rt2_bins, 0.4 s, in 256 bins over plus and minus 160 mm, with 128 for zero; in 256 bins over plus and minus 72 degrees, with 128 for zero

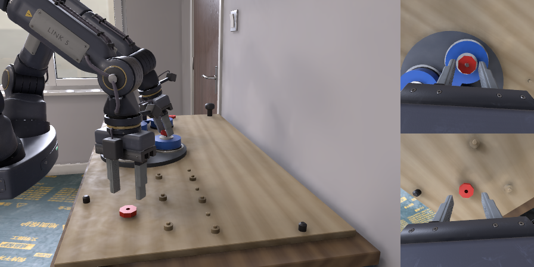R 422 -441 74, 0 0 -100, 79 -61 0, 53. L 532 -46 87, 30 15 -94, 45 -90 0, 44. Base. Camera 448 -1061 358, 18 95 -27, 98 -19 0

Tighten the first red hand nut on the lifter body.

0 128 128 128 128 128 128 131 129 129 127 121 141 128 154 128 128 128
